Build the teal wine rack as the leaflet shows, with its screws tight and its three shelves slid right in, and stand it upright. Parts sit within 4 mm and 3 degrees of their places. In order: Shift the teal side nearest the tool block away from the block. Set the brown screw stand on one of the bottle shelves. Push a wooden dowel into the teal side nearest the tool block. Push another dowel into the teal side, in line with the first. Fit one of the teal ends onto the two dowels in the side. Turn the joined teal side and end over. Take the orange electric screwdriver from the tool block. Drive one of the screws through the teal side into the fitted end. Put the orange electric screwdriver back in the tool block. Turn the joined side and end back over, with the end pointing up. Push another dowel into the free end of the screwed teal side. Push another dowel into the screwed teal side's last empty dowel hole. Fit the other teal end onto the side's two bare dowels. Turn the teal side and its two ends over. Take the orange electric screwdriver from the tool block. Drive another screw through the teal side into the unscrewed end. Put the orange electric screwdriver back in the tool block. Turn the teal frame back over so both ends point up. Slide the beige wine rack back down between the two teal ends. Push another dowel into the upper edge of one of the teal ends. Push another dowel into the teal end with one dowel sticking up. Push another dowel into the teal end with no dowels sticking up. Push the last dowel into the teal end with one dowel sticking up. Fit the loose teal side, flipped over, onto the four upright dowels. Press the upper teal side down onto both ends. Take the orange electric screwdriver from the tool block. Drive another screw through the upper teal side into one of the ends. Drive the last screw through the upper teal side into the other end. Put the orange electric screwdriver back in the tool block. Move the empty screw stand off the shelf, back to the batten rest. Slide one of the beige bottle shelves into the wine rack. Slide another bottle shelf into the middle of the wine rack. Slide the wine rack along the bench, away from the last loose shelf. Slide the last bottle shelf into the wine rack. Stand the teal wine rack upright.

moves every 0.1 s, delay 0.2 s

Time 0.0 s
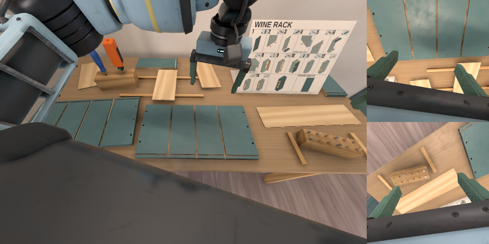C558 R611552286500600500405500530110e629499211 L523564317500600500405500530110e447522316 E517558

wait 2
L501500499500499499500
L503501498499498499500
L505501497499497498500
L507502496499496497500e500497499
L508502495498494496500e498495499
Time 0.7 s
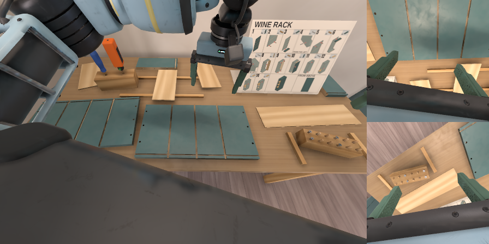C558 R611552286500600500405500530110e629499211 L524564317502600499404502528110e447522316 E517558

L510502494498493495500e499499500
L512501493497492494500e500499500
L513505491496490494500e500500500
L515503490496488493500e499499500
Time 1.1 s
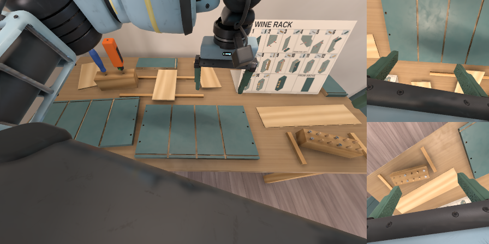C558 R611552286501600500405500530110e629499211 L529565314509600496402509518110e447521316 E517558

L517502489495487492500e499496499
L518502488493487492500e500496499
L519502487492485491500e499499500
L520499486491484491500e498498500
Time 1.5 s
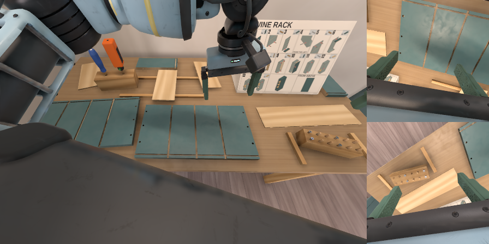C558 R611552286500600500405500530110e629499211 L535566309520597491402520498110e447519315 E517558

L520501485489483491500e498499500
L522499485487481490500e500496499
L522498484486480491500e499496499
L522495484484479491500e499496499
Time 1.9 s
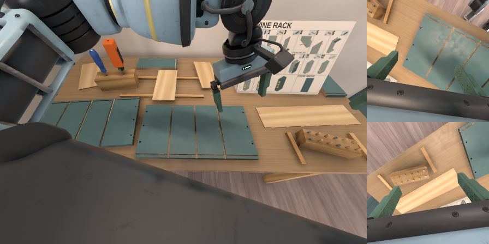C558 R611553286500600500405500530110e629499211 L544567303537592483410530469110e447519315 E517558

L522494484482479491500e499496499
L522494485480478491500e499496499
L522491486478477491500e498495499
L521490487476476492500e499496499
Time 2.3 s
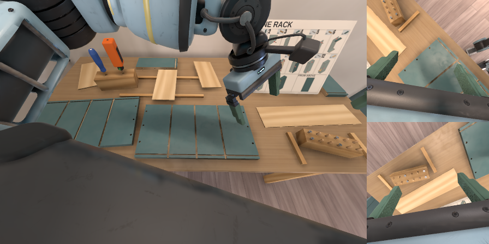C558 R611552286500600500405500530110e629499211 L554564296554580475429528435110e447516315 E517558

L520488489475476492500e499496499
L520487491473476492500e499496499
L518485493470476492500e499496499
L517483496468477492500e498496499
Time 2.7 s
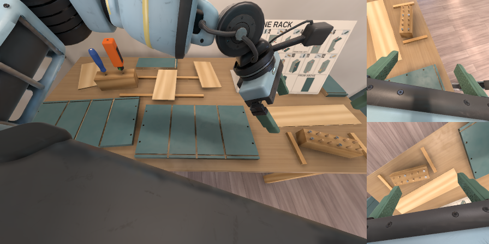C558 R611552286500600500405500530110e629499211 L563559291572563471460503408110e447514314 E517558

L516479500468478490500
L514475504468479489500
L511471509469480487500
L508466515471480485500
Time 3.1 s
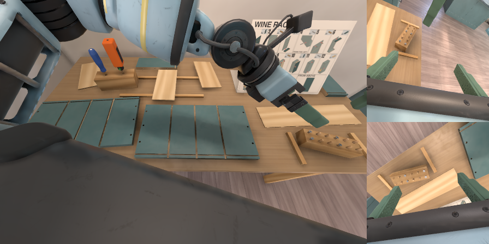C558 R611552286500600500405500530110e629499211 L570551291588539474490461408110e446513314 E517558

L504463522472479483500
L500461531470478483500e490500501
L495464538466477484500e489503502
L490471542463477487500e489501501
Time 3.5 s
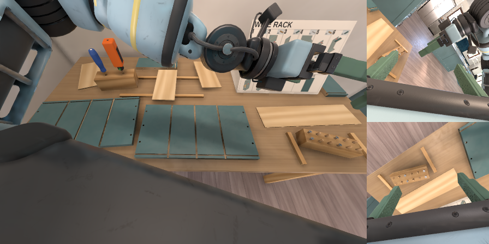C558 R611552286500600500405500530110e629499211 L572535300599509493502426433110e443511314 E517558

L487479541462478489500
L484486538461480490500
L482493536461481491500
L480500535461481491500e492497499
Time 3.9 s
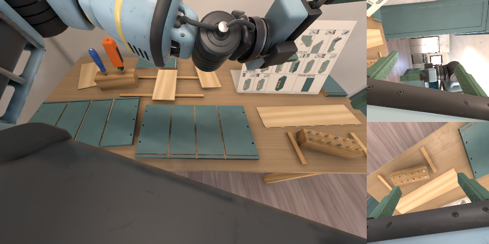C558 R611552286500600500405500530110e629499211 L567525317597497525501401485110e438512314 E517558

L478505532462480492500
L476510528463480492500
L475514525464481493500e491501500
L473517521465481494500e492496498
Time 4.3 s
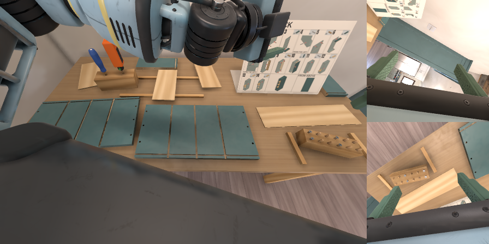C558 R611552286500600500405500530110e629499211 L557527331586508551485409540110e434512314 E517558

L472519516467480494500e491495498
L471522511468480495500
L471523507470480497500
L471524502471481498500e494499499
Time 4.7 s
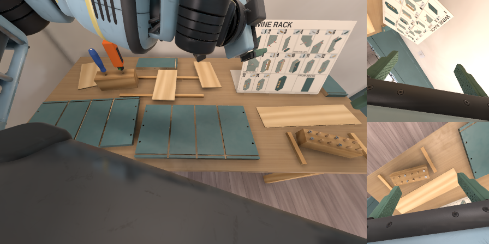C558 R611552286500600500405500530110e629499211 L545535339570531564462440571110e430511313 E517558

L472524497472481498500e494496498
L472523493474482499500
L472522490476482500500
L472520488477483501500
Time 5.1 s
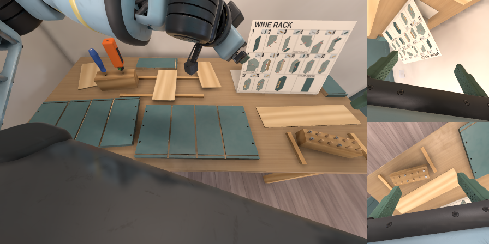C558 R611553286500600500405500530110e629499211 L533546338553556563440473575110e427511313 E517558

L474518486479484502500e495497498
L475517484480485503500
L476515483482486504500
L478514483483487504500
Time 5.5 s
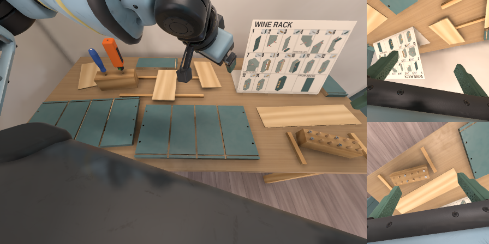C558 R611552286500600500405500530110e629499211 L521554332537576553423494563110e424511312 E517558

L480513484484488505500
L482513485485488505500
L483511486486489505500
L485510486488491505500
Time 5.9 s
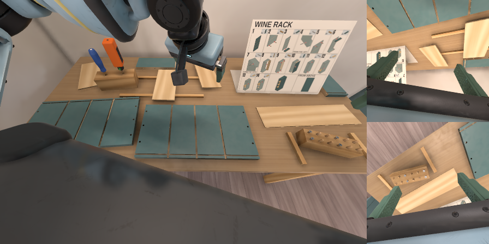C558 R611552286500600500405500530110e629499211 L512559325523589539412501548110e423511313 E517558

L487509488489492505500
L489508489490493505500
L490506490491494504500
L492504492493496504500
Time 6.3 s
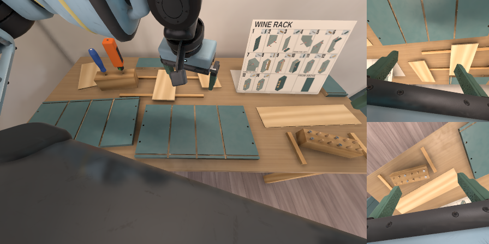C558 R611552286500600500405500530110e629499211 L506563320512596526407502537110e423513313 E517558

L493503494495497503500
L495502495496497503500
L497502496497498502500
L499501498
